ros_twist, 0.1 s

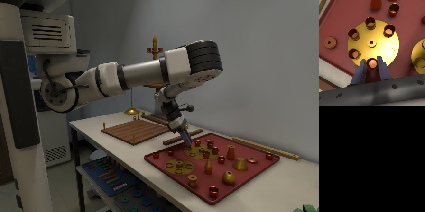R 696 -37 41, 29 -41 -86, -82 -58 0, 27. Base. Camera 81 -573 387, 63 75 -22, 77 -64 -1

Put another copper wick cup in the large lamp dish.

twist: {linear: {x: 0.002, y: 0.004, z: -0.032}, angular: {x: 0.00, y: 0.00, z: 0.00}}
gripper: {position: 0.015}
cmd_vel: {linear: {x: 0.000, y: 0.000}, angular: {z: 0.00}}
